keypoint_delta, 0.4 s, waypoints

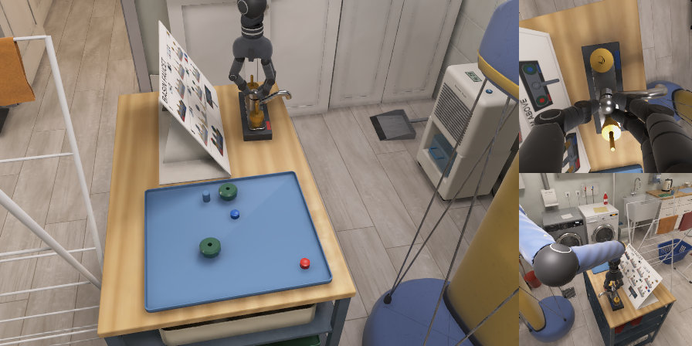R -18 734 1139, 0 100 0, 100 0 -9, 18, tips 0 -21 176, 15 20 177, -15 20 177. Camera 837, 0 69 73, 100 0 0

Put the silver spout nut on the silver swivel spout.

R500501502523500512477500484t500516494i500488495m500486495
